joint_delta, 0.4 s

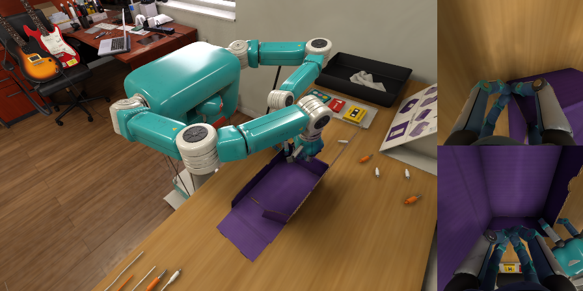R joints 103 22 -73 65 102 -80 -68, 523 52 123, 4 25 -97, -69 71 15, 0, tips 0 -5 123, 9 0 125, 0 7 124, -9 0 125. L joints 90 51 -82 124 -109 75 137, 428 112 25, 32 -9 -94, 72 67 18, 3, tips 0 10 117, 7 0 115, 0 -7 113, -14 0 119. Torso joints 319. Base. Camera 642 -446 672, -50 47 -73, 73 68 -6

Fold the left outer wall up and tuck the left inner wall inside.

R525341486279483472433500t500505498i490500495m500492496r510500495 L500496498497500502501497t500482486i477500480m499516487r532500472
